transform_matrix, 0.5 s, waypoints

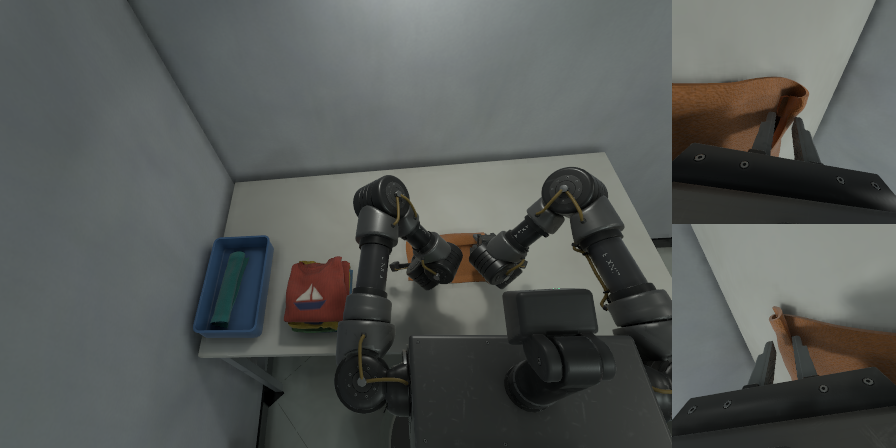R 537 -66 34, 78 7 -62, -62 -1 -78, 24. L 537 101 34, 78 -7 -62, 62 0 78, 24. Base. Camera -62 203 1074, 55 14 -83, 5 -99 -14
right matrix: 0.060 -0.624 0.779 0.537 -0.998 -0.009 0.070 -0.066 -0.037 -0.782 -0.623 0.034; gripper: 0.024
left matrix: 0.056 0.623 0.780 0.537 0.998 -0.002 -0.070 0.101 -0.042 0.782 -0.621 0.034; gripper: 0.024
base: 0.000 0.000 0.000

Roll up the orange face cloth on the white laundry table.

right matrix: 0.036 -0.850 0.526 0.535 -0.999 -0.011 0.049 -0.066 -0.036 -0.527 -0.849 0.055; gripper: 0.027
left matrix: 0.025 0.851 0.524 0.534 0.999 -0.004 -0.041 0.101 -0.033 0.524 -0.851 0.055; gripper: 0.027
